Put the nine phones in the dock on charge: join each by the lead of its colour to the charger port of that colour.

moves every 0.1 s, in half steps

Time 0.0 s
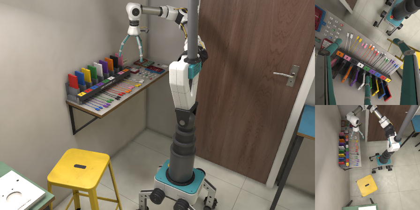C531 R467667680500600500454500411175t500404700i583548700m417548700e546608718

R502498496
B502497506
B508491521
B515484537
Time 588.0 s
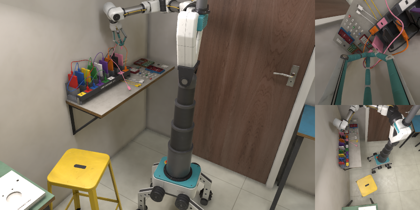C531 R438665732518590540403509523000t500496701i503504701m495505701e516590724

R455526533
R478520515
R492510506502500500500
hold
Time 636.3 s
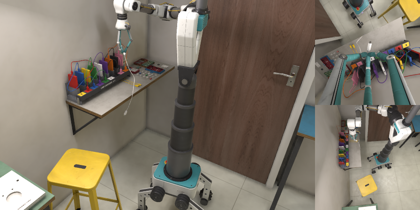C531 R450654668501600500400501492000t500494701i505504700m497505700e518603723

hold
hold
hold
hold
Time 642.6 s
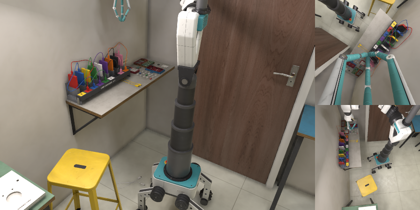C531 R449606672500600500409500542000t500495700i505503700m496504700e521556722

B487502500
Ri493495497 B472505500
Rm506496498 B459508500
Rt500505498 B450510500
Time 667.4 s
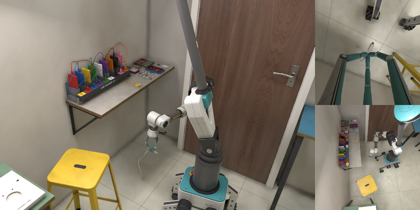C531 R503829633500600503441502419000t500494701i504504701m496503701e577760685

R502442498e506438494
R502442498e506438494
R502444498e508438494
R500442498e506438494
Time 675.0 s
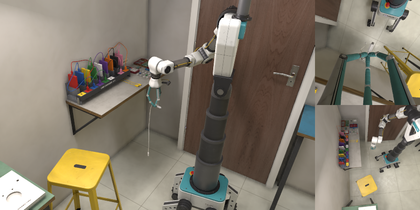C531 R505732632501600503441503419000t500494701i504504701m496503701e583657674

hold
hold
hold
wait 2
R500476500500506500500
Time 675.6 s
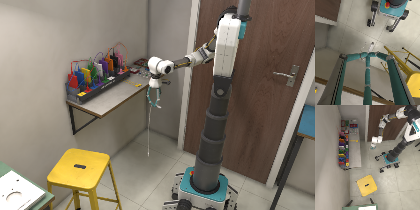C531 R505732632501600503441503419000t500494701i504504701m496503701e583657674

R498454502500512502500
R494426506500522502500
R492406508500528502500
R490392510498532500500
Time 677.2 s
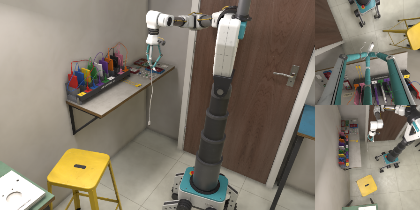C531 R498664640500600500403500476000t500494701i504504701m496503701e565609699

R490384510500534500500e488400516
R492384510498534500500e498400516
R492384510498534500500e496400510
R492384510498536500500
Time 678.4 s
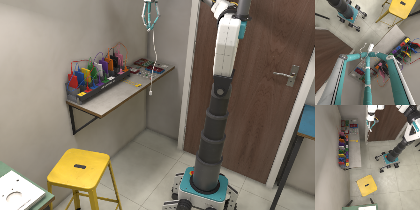C531 R492607647500600499407501537000t500494701i504504701m496503701e563559699

R494426504502520502500e514440486
R498454500502512500500e508468492
hold
R500492498500502500500
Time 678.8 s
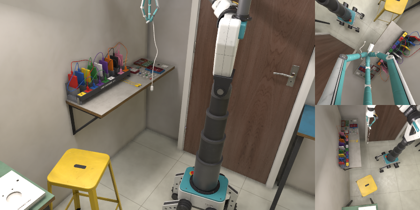C531 R491598648500600500411500545000t500494701i504504701m496503701e564551696

hold
hold
hold
hold
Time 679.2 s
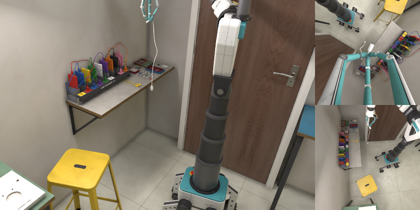C531 R491598648500600500411500545000t500494701i504504701m496503701e564551696

R502498496
hold
R502498494
hold
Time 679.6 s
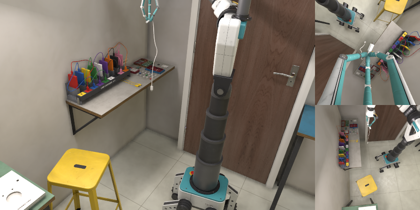C531 R491598648500600500411500545000t500494701i504504701m496503701e564551696

hold
R502498496
hold
B504499500
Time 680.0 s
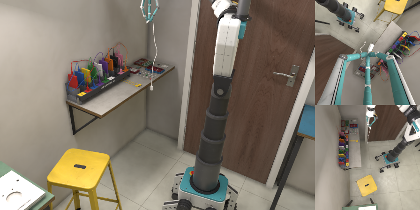C531 R491598648500600500411500545000t500494701i504504701m496503701e564551696

B513497500
B527495500
B540492500
B551489499
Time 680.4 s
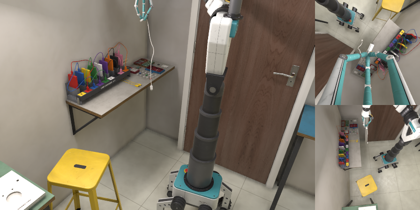C531 R480598654500600500411500545000t500494701i504504701m496503701e555551702

B557488499
B559488500
B556489500
B550490500
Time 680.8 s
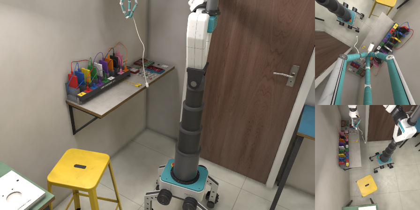C531 R458598669500600500411500546000t500494701i504504701m496503701e534551715

B540492500
B528494500
B514497500
hold
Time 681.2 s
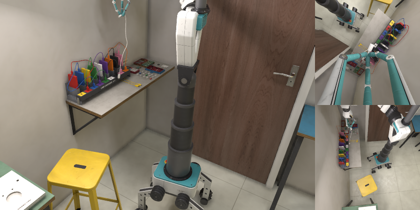C531 R449598674500600500411500546000t500494701i504504701m496503701e522551722

hold
hold
hold
hold
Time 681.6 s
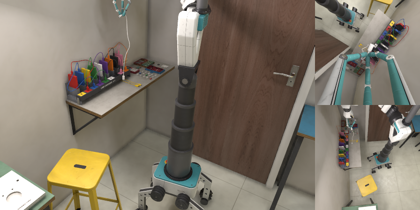C531 R449598673500600500411500545000t500494701i504504701m496503701e522551721

hold
hold
hold
hold
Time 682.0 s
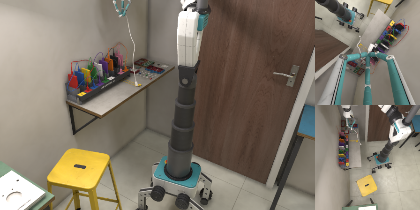C531 R450598673500600500411500546000t500494701i504504701m496503701e522551722

hold
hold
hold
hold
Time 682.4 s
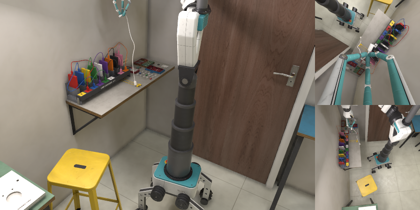C531 R450598673500600500411500546000t500494701i504504701m496503701e522551722

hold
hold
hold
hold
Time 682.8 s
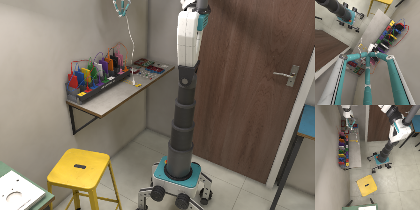C531 R449598673500600500411500546000t500494701i504504701m496503701e522551722

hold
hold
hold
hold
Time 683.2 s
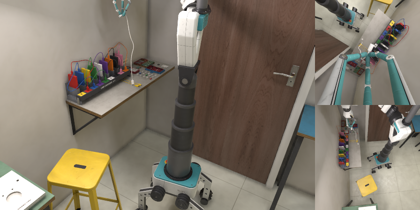C531 R449598673500600500411500546000t500494701i504504701m496503701e522551722

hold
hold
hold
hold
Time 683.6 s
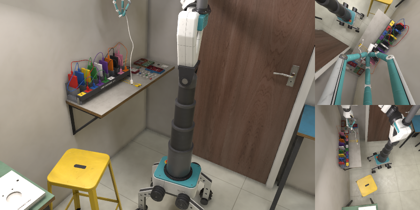C531 R449598673500600500411500546000t500494701i504504701m496503701e522551722

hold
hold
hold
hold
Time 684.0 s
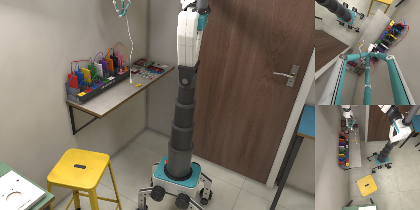C531 R449598673500600500411500546000t500494701i504504701m496503701e522551722

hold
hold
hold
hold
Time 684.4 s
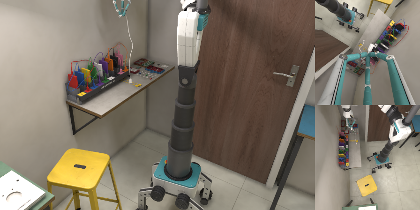C531 R449598673500600500411500546000t500494701i504504701m496503701e522551722

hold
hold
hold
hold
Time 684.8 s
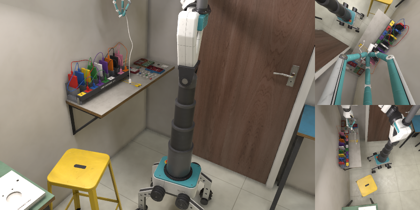C531 R449598673500600500411500546000t500494701i504504701m496503701e522551722

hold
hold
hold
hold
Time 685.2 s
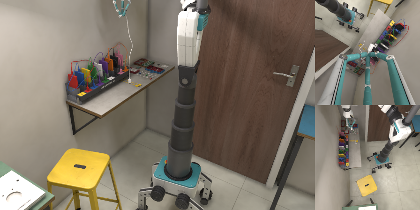C531 R449598673500600500411500546000t500494701i504504701m496503701e522551722

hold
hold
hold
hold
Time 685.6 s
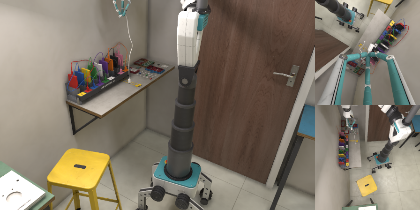C531 R449598673500600500411500546000t500494701i504504701m496503701e522551722

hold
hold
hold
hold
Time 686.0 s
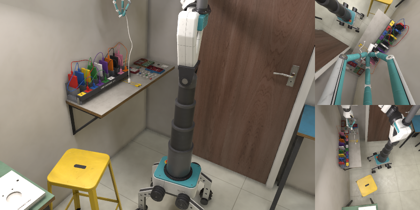C531 R449598673500600500411500546000t500494701i504504701m496503701e522551722

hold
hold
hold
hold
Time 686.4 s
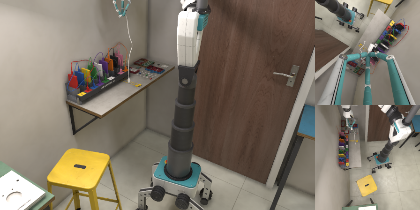C531 R449598673500600500411500546000t500494701i504504701m496503701e522551722

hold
R502498498
R498502504
R494506514
R492510520500502500500
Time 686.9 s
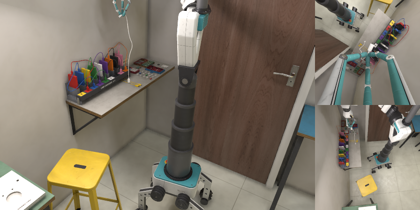C531 R449598674500600500411500545000t500494701i504504701m496503701e522551722

R489512524
R491512522
R491512522500502500500
R489512522
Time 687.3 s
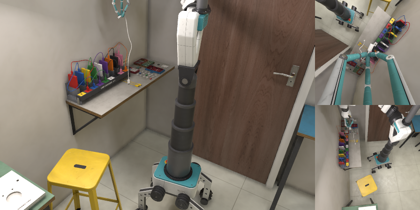C531 R447601679500600500411500546000t500494701i504504701m496503701e523553723

R489512522502502500500
R489512522
R491512522502502500500
R489512522
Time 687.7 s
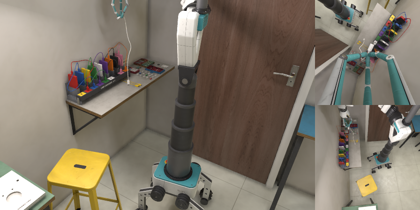C531 R445603683500600500412500547000t500494701i504504701m496503701e523555724

R490514520
R490520516
R490524510
R490530502
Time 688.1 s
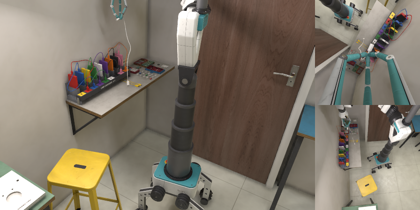C531 R443607687500600500412500548000t500494701i504504701m496503701e523557724

R492532494
R492534486
R490532480
R485534468
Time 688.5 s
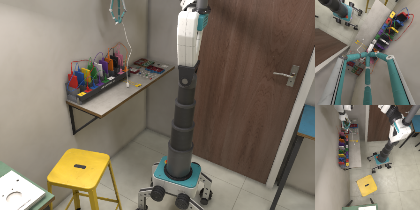C531 R441613686500600500412500548000t500494701i504504701m496503701e521560724

R479536455500502500500e478508491
R471536445e468506485
R469536439e460508481
R468536435e455510477
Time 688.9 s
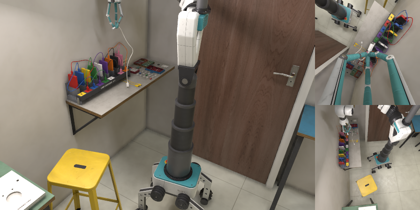C531 R437619678500600500413500548000t500494701i504504701m496503701e515561722

R468538435e457512477
R468540433e455514475
R466542429e455514473
R466546423498500502500
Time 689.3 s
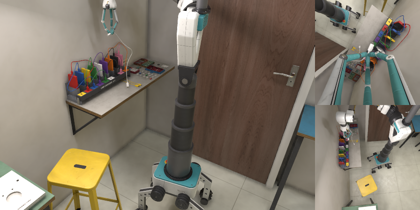C531 R431626667500600500413500549000t500494701i504504701m496503701e507562717

R462550417498502502500
R460552415
R462552419
R473536439500502502500
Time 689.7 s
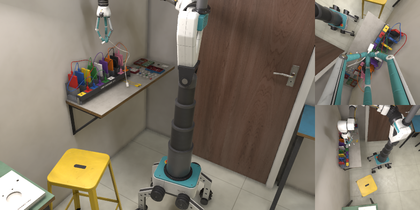C531 R424635654500600500413500549000t500494701i504504701m496503701e497566709

hold
R498504488
hold
R502498498500500500500
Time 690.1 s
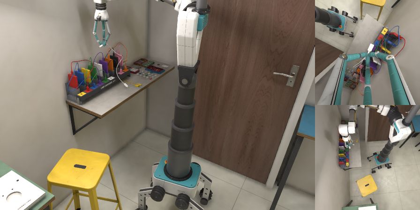C531 R422638650500600500413500550000t500494701i504504701m496503701e494567707

hold
hold
hold
hold
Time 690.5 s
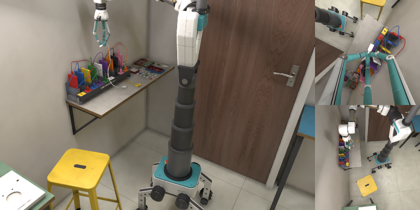C531 R422638650500600500413500550000t500494701i504504701m496503701e494567707

hold
R489518472
R477540443500502500500e461516463
R468558423e449522449
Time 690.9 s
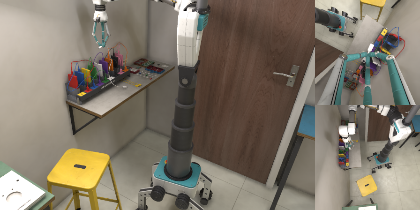C531 R421640647500600500413500550000t500494701i504504701m496503701e491568705

R464566417
R466568419
R470572423
R472574427
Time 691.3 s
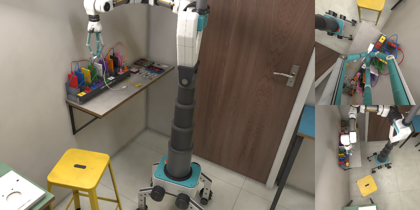C531 R415651635500600500414500551000t500494701i504504701m496503701e482573695

R474578429500502500500
R476580431
R478584431e465544443
R478584433500500502500
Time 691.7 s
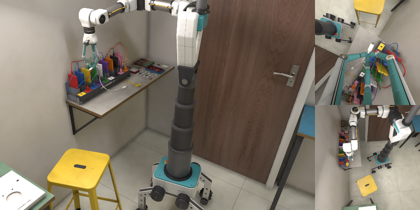C531 R410666622501600500414501552000t500494701i504504701m496503701e475581685

R478584433
R480586436
R481588438
R483588442
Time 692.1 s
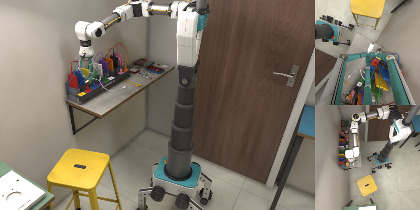C531 R406681612501600500414501551000t500494701i504504701m496503701e471590674

R485588448
R487586454e489548444
R489584458e493548446
R491582464
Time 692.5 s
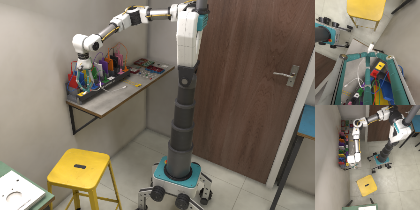C531 R403696604501600500414501551000t500494701i504504701m496503701e468598664

R495584468
R497586470
R499586472
R497584474
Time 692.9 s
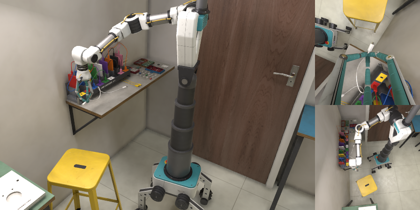C531 R402711599501600500414501551000t500494701i504504701m496503701e468608655

R499580476502500500500e507548438
R498570480504500500500e506540436
R498558484506500498500
R498550488508500496500
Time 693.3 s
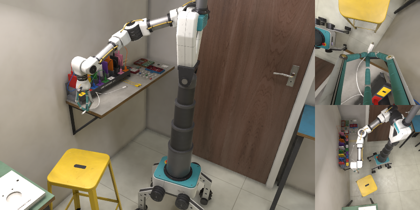C531 R401723596501600501414500551000t500494701i504504701m496503701e469615645

R500546490510500496500
R498544490512500494500
R500540492512500494500
R502526494
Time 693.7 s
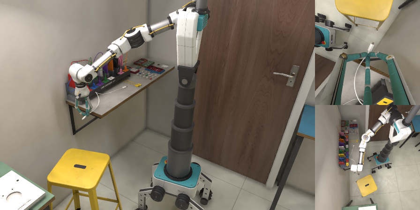C531 R401732595505600507414501551000t500494701i504504701m496503701e472621629

hold
hold
R504498500
hold
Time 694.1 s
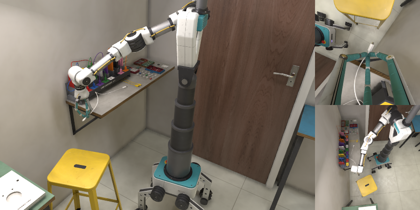C531 R401733595506599509414500551000t500494701i504504701m496503701e474623624

hold
hold
hold
R506496504
hold
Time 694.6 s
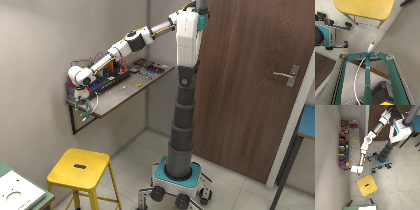C531 R401733595506599509414500551000t500494701i504504701m496503701e473623624

hold
hold
hold
Rt500508497i492494496m508494496
Rt500502498i498497498m502498498
